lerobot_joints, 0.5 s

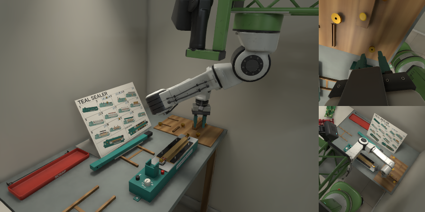R joints -19 59 100 114 -58 -94 -37, 571 -258 85, 0 0 -100, -87 -50 0, 36. Torso joints 481. Base. Camera 208 761 617, 49 -79 -37, -84 -54 3
{"j1.pos": -18.6, "j2.pos": 59.1, "j3.pos": 99.8, "j4.pos": 113.6, "j5.pos": -57.8, "j6.pos": -94.2, "j7.pos": -36.5, "grip.pos": 38, "t1.pos": 481.0, "forward.pos": 0.0, "left.pos": 0.0, "turn_left.pos": 0.0}

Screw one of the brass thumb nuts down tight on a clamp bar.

{"j1.pos": -19.4, "j2.pos": 58.0, "j3.pos": 101.4, "j4.pos": 112.5, "j5.pos": -56.1, "j6.pos": -92.6, "j7.pos": -35.4, "grip.pos": 38, "t1.pos": 481.1, "forward.pos": -0.1, "left.pos": 0.0, "turn_left.pos": 0.0}
